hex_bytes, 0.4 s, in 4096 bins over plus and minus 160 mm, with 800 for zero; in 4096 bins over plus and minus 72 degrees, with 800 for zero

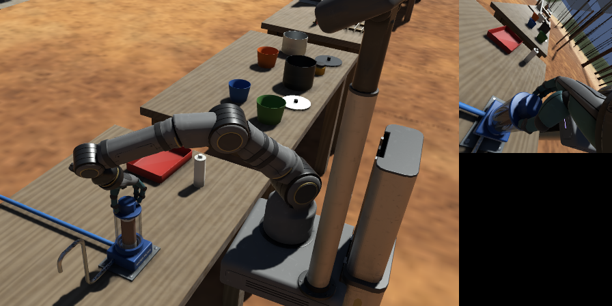R -208 809 978, 0 100 0, 65 0 76, 53, tips 13 7 104, 18 72 105, 4 72 105. Base. Camera 1003, 4 55 84, 100 -7 0

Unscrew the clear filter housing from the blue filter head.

8007FB7FD7FF804792B4C80E8C67E87FB7837F68007BD7FD800800800
